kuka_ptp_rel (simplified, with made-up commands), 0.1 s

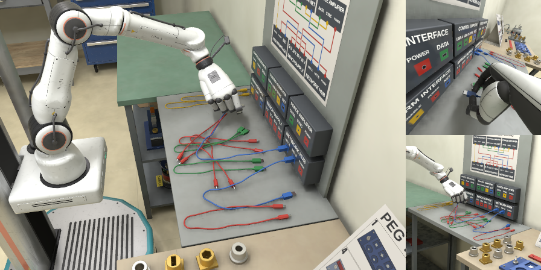R joints -21 19 98 -69 72 115, 697 80 52, 39 5 -92, 14 -99 0, 0, tips 25 51 154, 26 81 157, 9 64 89, -15 62 79, -31 60 72. Torso joints 320. Base. Camera 428 -953 775, 11 78 -62, 99 -16 -3

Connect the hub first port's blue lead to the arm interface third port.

PTP_REL {A1 -0.32, A2 1.16, A3 -1.91, A4 -0.22, A5 3.69, A6 0.76}
